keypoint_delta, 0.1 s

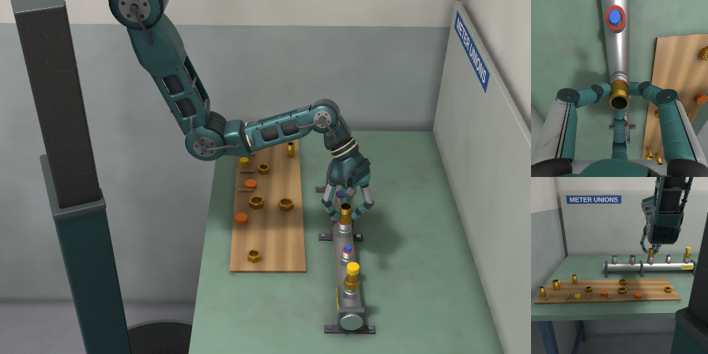R 185 1006 1224, 0 100 0, -83 0 56, 31, tips 0 -24 152, 20 12 153, -21 12 152. Base. Camera 1960, 0 60 80, 100 0 0

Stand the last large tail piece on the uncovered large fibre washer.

R500500500504499497497499503t500499500i502501500m499501500 B500500500
